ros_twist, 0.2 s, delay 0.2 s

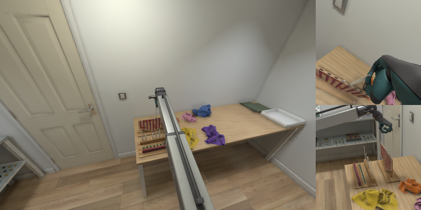R 909 -47 1139, -6 0 -100, 99 -10 -6, 0, tips 18 41 103, 20 52 102, 7 32 71, -8 28 65, -17 30 57. Base. Camera 42 150 1694, 83 -20 -51, -23 -97 0

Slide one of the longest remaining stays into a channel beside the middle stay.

twist: {linear: {x: 0.000, y: 0.007, z: -0.121}, angular: {x: -0.05, y: -0.03, z: 0.00}}
gripper: {position: 0.000}
thumb: {thumb_x: 0.000, thumb_y: 0.000, thumb_z: 0.000}
index: {index_x: 0.000, index_y: 0.000, index_z: 0.000}
middle: {middle_x: 0.000, middle_y: 0.000, middle_z: 0.000}
ring: {ring_x: 0.000, ring_y: 0.000, ring_z: 0.000}
little: {little_x: 0.000, little_y: 0.000, little_z: 0.000}
cmd_vel: {linear: {x: 0.000, y: 0.000}, angular: {z: 0.00}}
